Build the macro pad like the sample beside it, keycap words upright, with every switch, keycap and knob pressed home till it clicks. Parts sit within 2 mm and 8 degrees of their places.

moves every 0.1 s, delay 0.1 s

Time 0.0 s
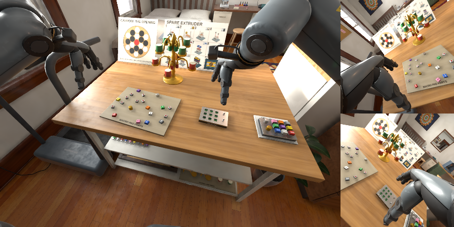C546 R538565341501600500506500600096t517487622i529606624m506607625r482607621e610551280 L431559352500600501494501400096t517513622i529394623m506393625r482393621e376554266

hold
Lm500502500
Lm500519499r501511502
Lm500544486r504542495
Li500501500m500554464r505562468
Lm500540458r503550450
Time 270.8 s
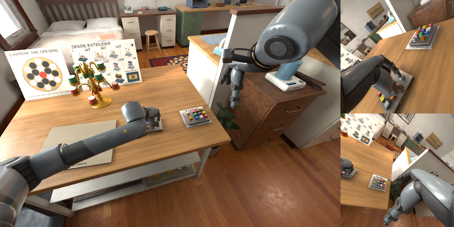C546 R544564337501600500506500600096t517487622i529606623m506607625r482607621e615551274 L478636365505600505468506405012t516474624i525436625m506456575r487460566e398591281

L499509497i501492502
L500501498
L500494500
L499488500
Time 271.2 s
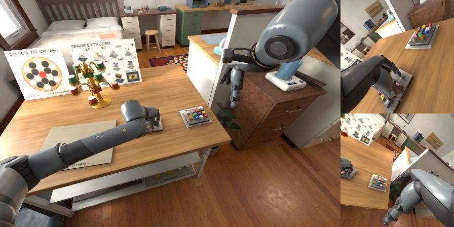C546 R544565336501600500506500600096t517487622i529606623m506607625r482607621e615551273 L478635363504600502468503405015t516474624i526429627m506456575r487460566e398590280

L492483497500499501500i500502499
L482482494500497501500i500504498
L468486490500495500500i500504499
L457490487500494500500e470482475
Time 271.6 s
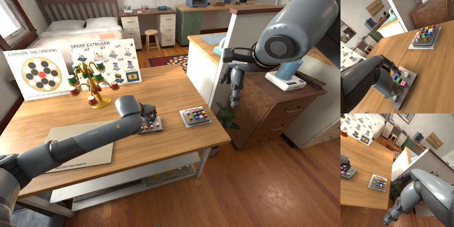C546 R544564337501600500506500600096t517487622i529606623m506607625r482607621e615551274 L469628360503600502472503404014t516475624i525432625m506456575r487460566e392586277

L452494485500494500500i500501500e469478471
L452495485500493500500
L452497485500493500500
L452499485499493501500
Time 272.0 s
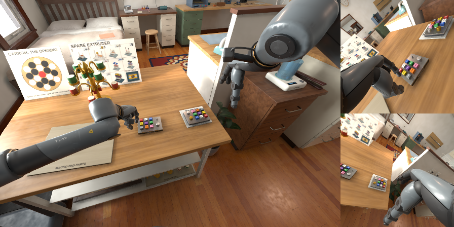C546 R544564337501600500506500600096t517487622i529606623m506607625r482607621e615551274 L449625354503600503482503402013t516475624i525433625m506456575r487460566e379576263

L452500485499493501500
L452501486500493500500
L451502485500493500500e487459471
L451502485500493501500e491455476
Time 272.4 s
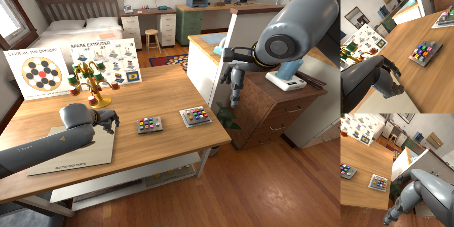C546 R544564337501600500506500600096t517487622i529606623m506607625r482607621e615551274 L427626347502600503493503400013t516475624i525433625m506456575r487460566e372560249

L452502485500493501500e495452478
L453503486500493501500e501447486
L461504488500495501500e503460490
L469504489500496500500e501490485
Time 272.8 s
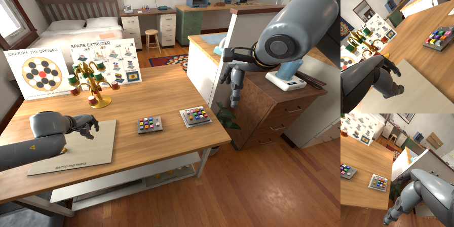C546 R544564337501600500506500600096t517487622i529606623m506607625r482607621e615551274 L408627341501600503502503400013t516475624i525433625m506456575r487460566e372540242

L470504489500495500500e497510475
L463505487499494501500e497515472
L455506485499494501500e499512472
L452509484500494500500e500512471
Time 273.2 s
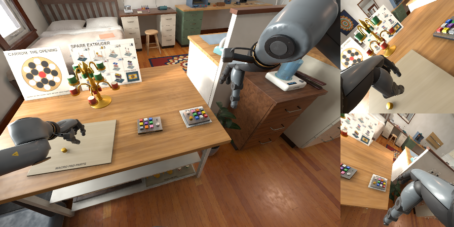C546 R544564337501600500506500600096t517487622i529606623m506607625r482607621e615551274 L392629336501600503510503401013t516475624i525433625m506456575r487460566e371545230

L452511485500493501500e501517474
L460512487500494501500e502516481
L471514490500496500500
L483514494500497500500
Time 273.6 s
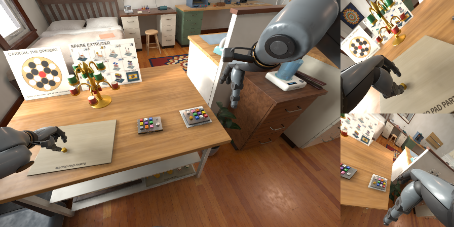C546 R544564337501600500506500600096t517487622i529606623m506607625r482607621e615551274 L375634330501600503518503402013t516475624i525433625m506456575r487460566e372550222

L494513498
L500508500
hold
hold
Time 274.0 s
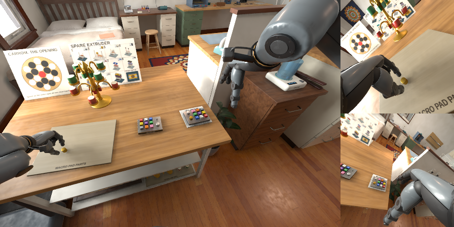C546 R544564337501600500506500600096t517487622i529606623m506607625r482607621e615551274 L373638330500600503520503402013t516475624i525433625m506456575r487460566e372553222

L500500500
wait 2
L502505502
L503510505
L502511504
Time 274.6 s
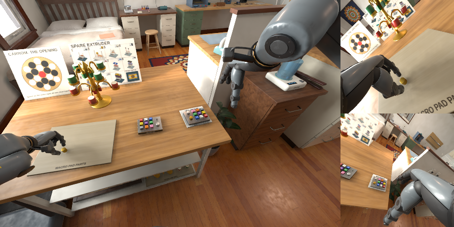C546 R544564337501600500506500600096t517487622i529606623m506607625r482607621e615551274 L374640331500600503520503402013t516475624i525433625m506456575r487460566e371555224

L500510501
L500507499
hold
Lt501499500
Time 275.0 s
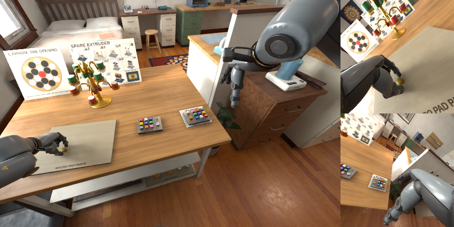C546 R544564337501600500506500600096t517487622i529606623m506607625r482607621e615551274 L374642331500600503519503402013t516474624i525433625m506456575r487460566e371557224

hold
Lt501497500i500503500
L500499500t501495500i500506500
L500498500
L500498500t500496500i499506500
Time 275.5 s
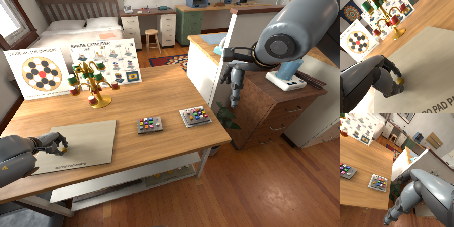C546 R544564337501600500506500600096t517487622i529606623m506607625r482607621e615551274 L374642331500600503520503402007t517470624i525438625m506456575r487460566e371556224

Lt500500499i500502500
Lt500499500i500503499m500500499r500500499
Lt501496499i500504498m500500498r500500498
hold
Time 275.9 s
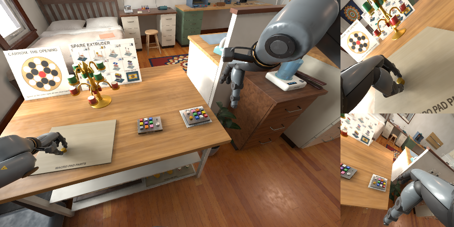C546 R544564337501600500506500600096t517487622i529606624m506607625r482607621e615551274 L374642331500600503520503402006t517471624i525440625m506456574r487460565e371556224

L500499501i500503499m500500498
L500496501t500497500
L501492501
L506488502500501500500
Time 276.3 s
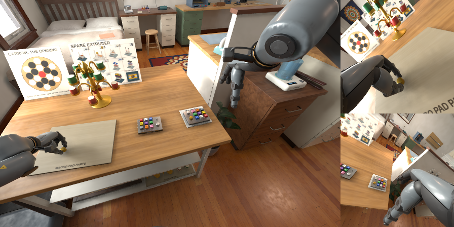C546 R544564337501600500506500600096t517487622i529606623m506607625r482607621e615551274 L374640331500600503520503402006t516470624i525440625m506456572r487460564e371555224

L514485505e498488507
L526484512500502501500e499490512
L538485517500503500500e498497517
L545487520500503500500
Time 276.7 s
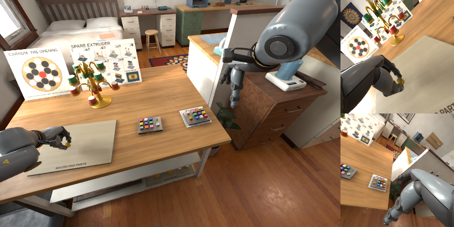C546 R544564337501600500506500600096t517487622i529606623m506607625r482607621e615551274 L385634336500600503516503401006t516470624i525440625m506456572r487460564e371552228

L548489522500503500500
L549492522500504500500
L548493522500504499500
L548494522500503499500
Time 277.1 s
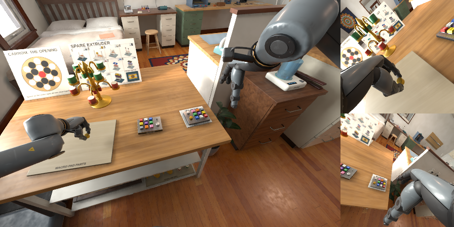C546 R544564337501600500506500600096t517487622i529606623m506607625r482607621e615551274 L406630345500600503511503401006t516470624i525440625m506456572r487460564e371557240

L549494522500503500500
L550495522500504500500
L551495522500504499500
L550496522500504499500
